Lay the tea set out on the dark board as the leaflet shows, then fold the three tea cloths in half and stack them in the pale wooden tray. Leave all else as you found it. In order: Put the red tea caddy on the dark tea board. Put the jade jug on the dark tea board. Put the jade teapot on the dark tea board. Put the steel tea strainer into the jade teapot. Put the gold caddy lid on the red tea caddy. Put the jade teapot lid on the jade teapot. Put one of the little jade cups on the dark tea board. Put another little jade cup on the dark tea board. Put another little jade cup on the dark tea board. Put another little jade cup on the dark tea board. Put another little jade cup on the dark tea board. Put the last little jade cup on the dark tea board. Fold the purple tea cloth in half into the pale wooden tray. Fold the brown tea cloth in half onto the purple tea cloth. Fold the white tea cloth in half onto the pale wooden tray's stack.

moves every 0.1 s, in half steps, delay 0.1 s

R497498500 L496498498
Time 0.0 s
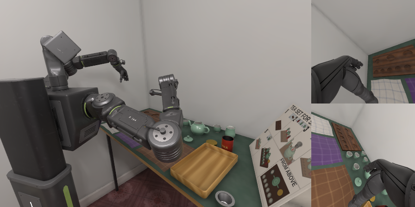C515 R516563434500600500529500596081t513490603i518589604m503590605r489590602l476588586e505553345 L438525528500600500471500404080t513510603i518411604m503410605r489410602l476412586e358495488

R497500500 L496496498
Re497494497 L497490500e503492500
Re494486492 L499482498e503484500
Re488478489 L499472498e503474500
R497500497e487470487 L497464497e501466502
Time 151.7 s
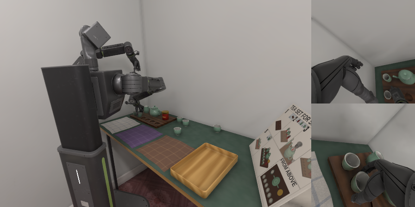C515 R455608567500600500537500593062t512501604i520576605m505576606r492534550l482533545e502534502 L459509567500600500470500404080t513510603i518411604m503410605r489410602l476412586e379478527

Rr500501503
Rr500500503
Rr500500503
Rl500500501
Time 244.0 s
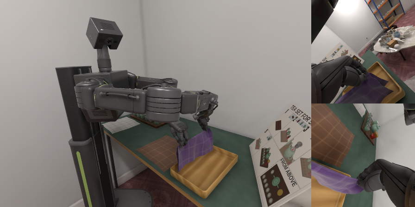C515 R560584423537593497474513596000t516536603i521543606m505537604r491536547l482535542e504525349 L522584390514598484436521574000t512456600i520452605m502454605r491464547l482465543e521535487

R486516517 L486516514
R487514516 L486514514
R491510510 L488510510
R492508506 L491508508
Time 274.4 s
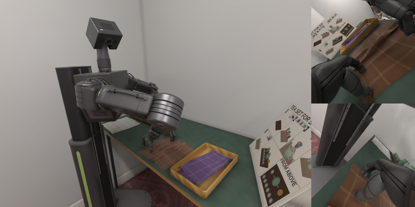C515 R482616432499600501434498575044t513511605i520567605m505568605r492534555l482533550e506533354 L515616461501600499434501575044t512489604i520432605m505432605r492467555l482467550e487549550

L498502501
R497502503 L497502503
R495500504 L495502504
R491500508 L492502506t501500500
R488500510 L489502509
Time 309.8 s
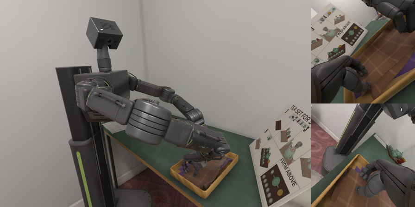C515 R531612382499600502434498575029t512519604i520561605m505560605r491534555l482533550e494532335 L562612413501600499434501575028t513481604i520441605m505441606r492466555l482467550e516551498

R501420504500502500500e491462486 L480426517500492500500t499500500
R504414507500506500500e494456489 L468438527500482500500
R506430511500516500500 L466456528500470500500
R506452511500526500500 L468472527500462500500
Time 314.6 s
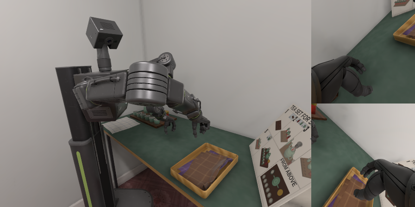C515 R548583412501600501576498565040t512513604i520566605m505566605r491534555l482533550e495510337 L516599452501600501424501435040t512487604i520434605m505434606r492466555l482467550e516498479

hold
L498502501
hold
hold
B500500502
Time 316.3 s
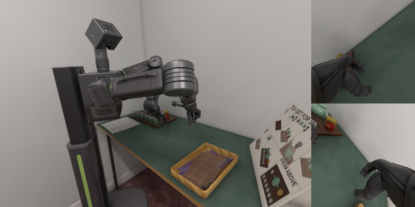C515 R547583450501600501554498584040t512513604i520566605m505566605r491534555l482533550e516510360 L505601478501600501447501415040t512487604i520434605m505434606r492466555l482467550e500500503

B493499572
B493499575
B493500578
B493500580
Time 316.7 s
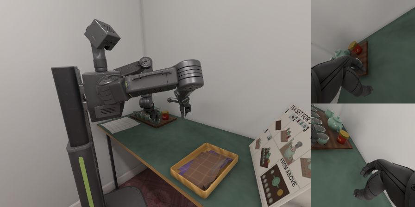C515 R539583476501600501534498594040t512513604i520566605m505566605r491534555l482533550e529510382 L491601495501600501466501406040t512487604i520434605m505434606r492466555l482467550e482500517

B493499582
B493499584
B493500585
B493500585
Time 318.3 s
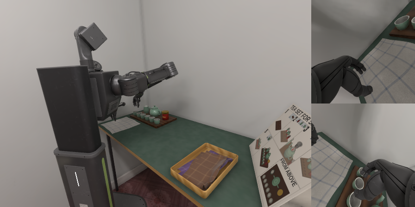C515 R451583551499600501444498583040t512513604i520566605m505566605r491534555l482533550e521510488 L408601523499600501557501418040t512487604i520434605m505434606r492466555l482467550e383500528

R499500498 B496500548
B496500542
B497500536
B498500529
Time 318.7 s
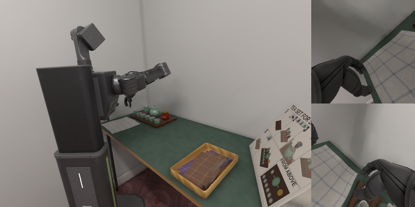C515 R432583554499600501432498573040t512513604i520566605m505566605r491534555l482533550e509510504 L393601520499600501569501427040t512487604i520434605m505434606r492466555l482467550e366500520

B498500523
B498500517
B499500511
hold
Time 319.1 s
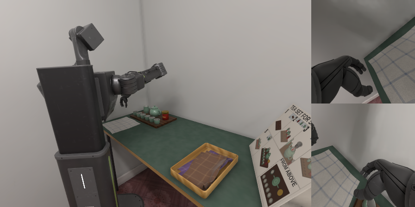C515 R425584555499600501428498569040t512513604i520566605m505566605r491534555l482533550e505510508 L388601519499600501572501431040t512487604i520434605m505434606r492466555l482467550e362500517

hold
hold
R503504497500502500500 L503500500500502500500
R510510497 L506502501500504500500
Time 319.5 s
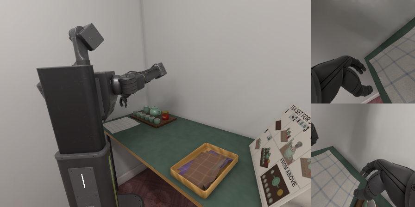C515 R425584555499600501428498569040t512513604i520566605m505566605r491534555l482533550e505511509 L388601519499600501572501431040t512487604i520434605m505434606r492466555l482467550e361500517

R520520496500506500500 L514506504500506500500
R532530497500508500500 L521508506500510500500e502520506
R539540496500512500500 L528510508500512500500e495534509
R544550497500514500500 L532512510500514500500e495540509
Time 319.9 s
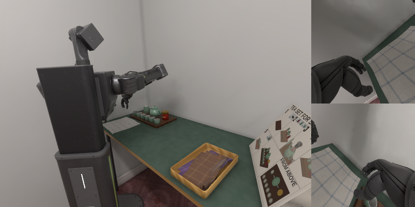C515 R428587554499600501430498572040t512513604i520566605m505566605r491534555l482533550e507513508 L391602519499600501570501428040t512487604i520434605m505434606r492466555l482467550e362501517

R541558497500514500500 L532516510502518499500e499538508
R539564496500512500500 L532518510502518499500e505532506
R526568497 L528524508502514499500e508532506
R516570497 L521530506
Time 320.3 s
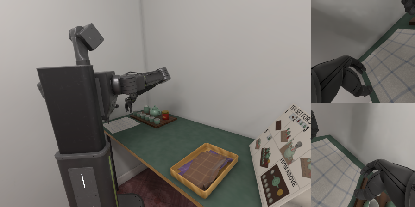C515 R435597554499600501436498577040t512513604i520566605m505566605r491534555l482533550e511519506 L396604521499600501563501422040t512487604i520434605m505434606r492466555l482467550e362507519

R507566496 L513532503
R503560497 L503530500500502500500
R500546497 L502524499
R499532498 L499518498
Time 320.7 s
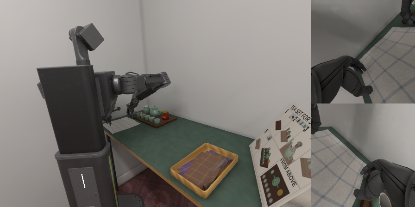C515 R437608554499600501436499577040t512513604i520566605m505566605r491534555l482533550e511527506 L399610522499600501561501421040t512487604i520434605m505434606r492466555l482467550e364513519

R497518497
hold
hold
hold
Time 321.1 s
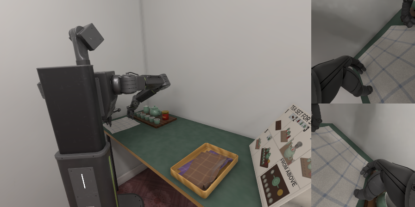C515 R437612554499600501436498577040t512513604i520566605m505566605r491534555l482533550e510530506 L399612522499600501560501420040t512487604i520434605m505434606r492466555l482467550e365515520

R499498498
hold
R499500498 L499502498
R499504498 L497506497
R499510498 L497510497
R497512500 L497512497
R496512498502502499500 L497514497
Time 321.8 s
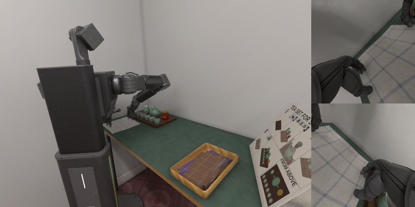C515 R437613554499600501436498577040t512513604i520566605m505566605r491534555l482533550e510531506 L399612522499600501560501420040t512487604i520434605m505434606r492466555l482467550e365516520

R496510498 L497512497
R499508498 L499510498
R499506498 L499506498
R499504498 L499506498
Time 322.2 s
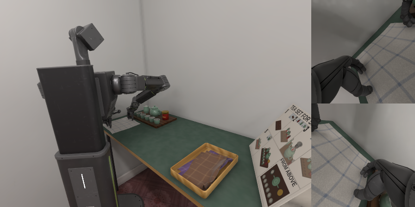C515 R437615554499600501437498578040t512513604i520566605m505566605r491534555l482533550e509532506 L399615522499600501560501420040t512487604i520434605m505434606r492466555l482467550e365517520

R499504498
R499504498 L497506497
R499504498
R497504497 L497506500
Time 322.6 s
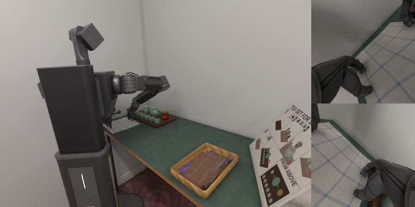C515 R437616554499600501437498578040t512513604i520566605m505566605r491534555l482533550e509533506 L399616522499600501560501420040t512487604i520434605m505434606r492466555l482467550e365518520

R499498498 L499500498
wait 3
R497498497
Lm500500499
hold
R497500497 L496500498t500500501
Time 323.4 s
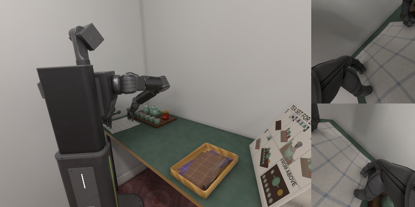C515 R437616554499600502437498578040t512513604i520566605m505566605r491534555l482533550e509533506 L399616522499600501560501420040t512487604i520434605m505434605r492466555l482467550e365519520

R497504497 L496502498
R499506498 Lm500500501
R499506498 L499504498t500499500
hold
Rt501500501
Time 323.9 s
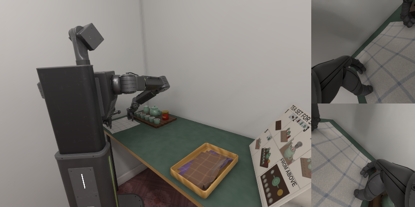C515 R437616554499600502437498578040t512513604i520566605m505566605r491534555l482533550e509534506 L398616522499600501561501420040t513487605i520434605m505434605r492466555l482467550e365518520

hold
L497504500
hold
R500508497500500500500
Rt502500500
hold
R500506500t501505500i500495500m500495500 Lt499495500i500505500m500506500
hold
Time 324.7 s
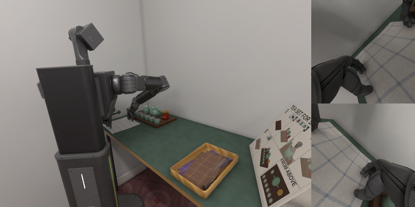C515 R437616554500600501437499578039t512513604i520565605m505566605r491534555l482533550e508533506 L398616522499600501561501420039t513487605i520435605m505435606r492466555l482467550e365519520

Li500505500
R499504498i500496500m500495500 Lt500494500i500505500m500506500
Rt501505500i500496500m500495500 Li500505500m500506500
Rt501505500i500496500m500495500 Lt500493499i500505500m500506499
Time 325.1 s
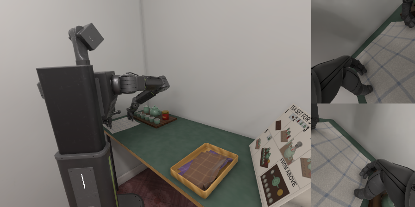C515 R437616554500600501437499578033t512514605i520559605m505560605r491534555l482533550e508533506 L398616522499600501560501420033t513486605i520442605m505439606r492466555l482467550e365518520

Rt501506500i500496500m500495500 Lt500498499i500505500m500502499
Rt501501500i500496500m500495500 Li500505500
Ri500496501m500495500 Li500505500
Ri500496501m500494500 Li500506500
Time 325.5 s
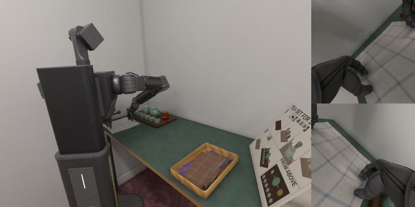C515 R437616554500600501437499578029t512513605i520554605m506556606r491534555l482533550e508533506 L398616522499600501561501420030t513487604i520447606m505441605r492466555l482467550e365519520

Ri500495500m500494500 Lt500498500i500506500
Ri500493500m500494500 Li500507499
R502506496i500493499m500499499 Lt500489499i499507498m500505499r500500499
Ri500493500 Lt501477495i498512495m500511497r500500498l501500498
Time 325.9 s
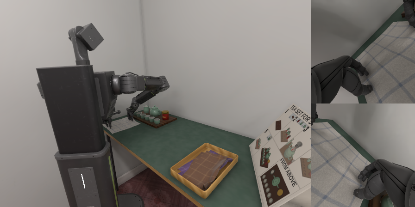C515 R436616555499600502437498578025t512514605i520549606m506553606r491534555l482533550e508533506 L398616522499600501561502421027t513486604i521450606m505441605r492466555l482467550e365518520

Ri500494499 Lt502468489i496516492m499515494
Ri500493499 Lt503473490i497514494m499512495r500500498
Rt500508499i499494498m500497499 Li498510496m500508497r500500498l500500498
Rt501520496i497490496m499492497r500500498l501501498 L499502498t503483493i498512496r500500498
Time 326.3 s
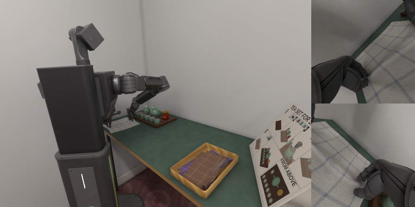C515 R437616554499600501437499578019t513515604i520541605m506552605r491534555l482533550e509533506 L398616522499600501560501420000t513467601i520459603m505456600r492466553l482467548e365519520

Rt503530491i496488494m499487494 L499504498t502482492i496512496m500505499r500500498l500500498
Rt503532489i496489494m499488494r500500497 L499506498t503481492i497514495m499506499r500500498l500500498
Ri497489495m500491497l500500498 Lt504479490i498515493m499506498r500500498
Rt503522491i497487494r500500498 Lt504478490i497515493m500507498r500500498l500499498
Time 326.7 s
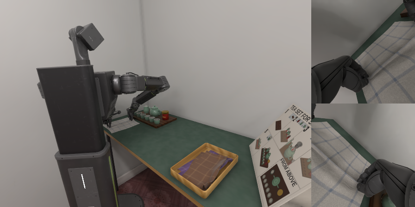C515 R437616554499600501437499578000t513529602i518538604m505540600r491534553l482534548e509534506 L398616522499600501560502420000t512469602i518460605m504458601r492466550l482467545e365519520

R499504498t503522491i495487493m500495499r500500498l500500498 L499506498t504477489m500507497r500500498
Rt503524490m499494498r500500498l501500498 Lt504476489i495514493r500499498l500499498
Rt503525489m499493497r500500498 L500504497t504475489m499507497
Rr500500498l500501498 Ll500499499
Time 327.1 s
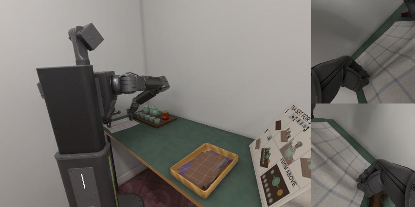C515 R437616554499600501437499578000t513529603i520537604m506539601r492534551l482534546e509534506 L398616522499600501561502420000t513469603i520461604m505459602r492466548l482465543e365519520

Rt503525489m499492497r500501498l500500498 Lt503474488m499508496r499499499
Rm501493497r500501498l500500498
Rl500501499
Rm500492495r500501499 Lt503474488m498509496r500499500
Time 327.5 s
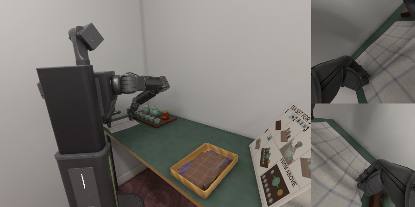C515 R437616554499600501437499578000t513530603i520538604m505538602r492535548l482534543e509534506 L398616522499600501561502420000t513468603i521461605m507459603r491465547l482465543e365519520

Rt503526488r500501499
L499506498m499509495
Rr500501499 Lt504474487
L499504498
hold
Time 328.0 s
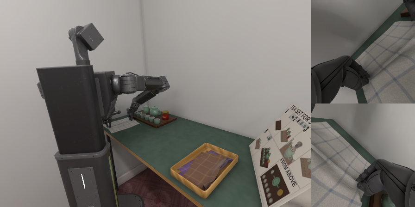C515 R437616554499600501437499578000t513530603i520538604m504538602r492536547l482535543e509534506 L398616522499600501561502420000t513468603i521461605m503460603r491464547l482465543e365519520

hold
hold
hold
L499506498
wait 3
R499496498 L499498498
R499490498 L499490498
R500482500 L499484498
R499476498 L499478498
R499474498 L497476497
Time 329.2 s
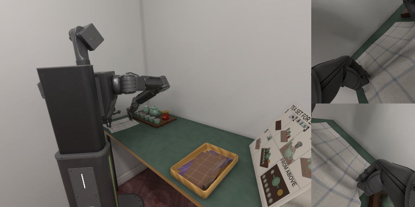C515 R437615554499600501437499578000t513531603i520538604m504538602r492536547l482535543e509533506 L398615522499600501561501420000t513468603i521461605m503460603r491464547l482465543e365518520

R499474498 L497476497
R499476498 L499476498e500480497
R499478498 L499478498e500478497
R499478498 L499480498e500482497
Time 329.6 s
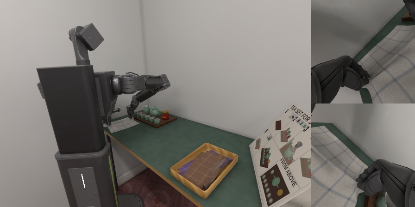C515 R437611554499600501437499578000t513531603i520538604m504538602r492536547l482535543e510530506 L398611522499600501561501420000t513468603i521461605m503460603r491464547l482465543e364515520

R499480498 L497480497e496482498
R499474498 L497476497e497478497
R499468498 L499468498e495472497
R499458498499498498500 L499458498499498498500e492464494
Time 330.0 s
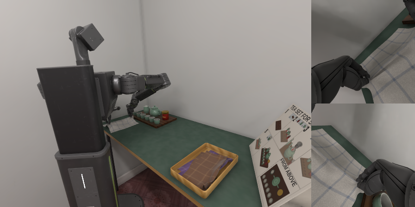C515 R437607554499600501437499578000t513531603i520538604m504538602r492536547l482535543e511527505 L398607522499600501560501420000t513468603i521461605m503460603r491464547l482465543e363510519

R499450498 L499452498e486458493
R497446497 L499448498e487454490
R497444497 L497446497e490446488
R499444498 L497444497e494444484
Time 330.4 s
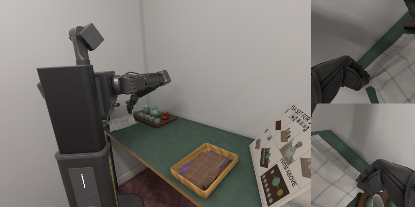C515 R437600554500600501436499577000t513531603i520538604m504538602r492536547l482535543e511523505 L398600522500600501561501421000t513468603i521461605m503460603r491464547l482465543e362505518

R499444498 L499444498e499436480
R500444497 L500444497499500498500e501434476
R502444496499500498500 L500446497e502436475
R503444495 L501446494e504436471
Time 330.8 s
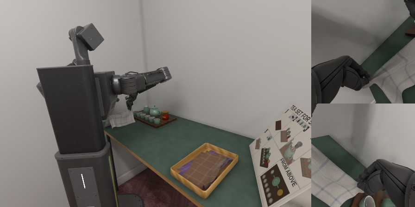C515 R437591554500600501436499577000t513531603i520538604m504538602r492536547l482535543e513517504 L399591522500600500561500421000t513468603i521461605m503460603r491464547l482465543e362495515

R502444493 L501446494500502500500e506436466
R504446492500502500500 L502444493e502444467
R505446491 L504444492e494452471
R508446491500504500500 L505446493500502500500e497450468
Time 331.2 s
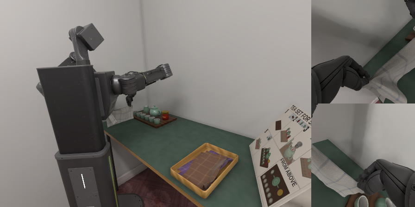C515 R438582553500600500437500577000t513531603i520538604m504538602r492536547l482535543e514512501 L399582522501600500561500420000t513468603i521461605m503460603r491464547l482465543e362484510

R508446491 L505446493500504500500e502446462
R508446491 L505446493e499450464
R508446488500502500500 L504448492e490460469
R507450489 L505452493500502500500e485470476
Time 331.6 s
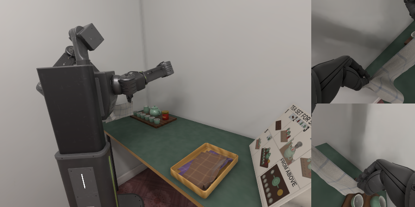C515 R439573552500600500438500579000t513531603i520538604m504538602r492536547l482535543e516508498 L400573521500600500559500420000t513468603i521461605m503460603r491464547l482465543e362475504

R505456491 L503458495
R503466495 L502468496
R502476496 L500476497
R500486497499502498500 L499486496
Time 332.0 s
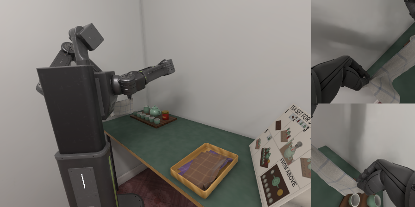C515 R440565551500600500439500579000t513531603i520538604m504538602r492536547l482535543e518505495 L401566520500600500559500419000t513468603i521461605m503460603r491464547l482465543e360471500

hold
hold
R497498497500500500500
hold
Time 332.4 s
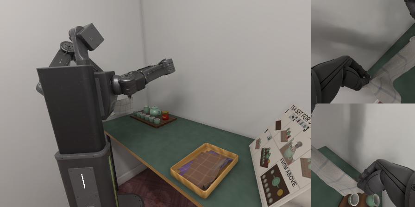C515 R441564551500600500439500580000t513531603i520538604m504538602r492536547l482535543e518504495 L401564520500600500559500419000t513468603i521461605m503460603r491464547l482465543e359470499

hold
hold
B500500499
B500500495
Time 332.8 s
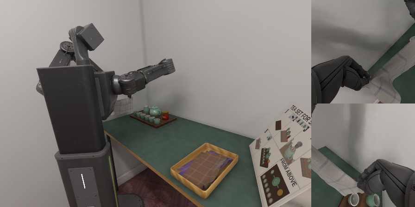C515 R440564551500600500439500579000t513531603i520538604m504538602r492536547l482535543e518504495 L401564520500600500559500419000t513468603i521461605m503460603r491464547l482465543e359470499

B501500488
L499498498 B502500482
B502500475
B503500469
